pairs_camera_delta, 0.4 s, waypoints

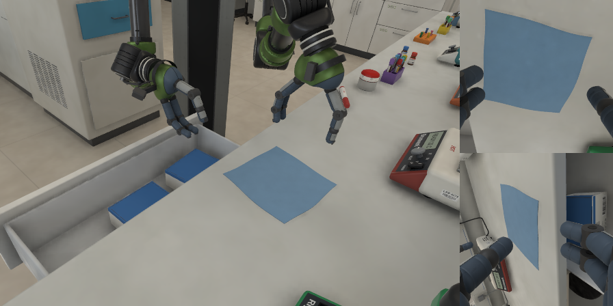R -77 -66 707, 58 81 -6, -50 41 76, 46, tips 0 -32 145, 12 31 147, -12 31 147. L 150 -57 641, -11 84 54, 76 42 -49, 100, tips 0 59 146, 12 -58 147, -12 -58 147. Camera 616, 7 -80 -60

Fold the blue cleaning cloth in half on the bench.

R: position x=+0 y=+0 z=+0 grip=+1 thumb thumb_x=+0 thumb_y=+0 thumb_z=+0 index index_x=+0 index_y=+0 index_z=+0 middle middle_x=+0 middle_y=+0 middle_z=+0 | L: position x=-27 y=+79 z=+18 rotation rx=-9.3 ry=-16.8 rz=-1.4 grip=+1 thumb thumb_x=+0 thumb_y=+0 thumb_z=+0 index index_x=+0 index_y=+0 index_z=+0 middle middle_x=+0 middle_y=+0 middle_z=+0
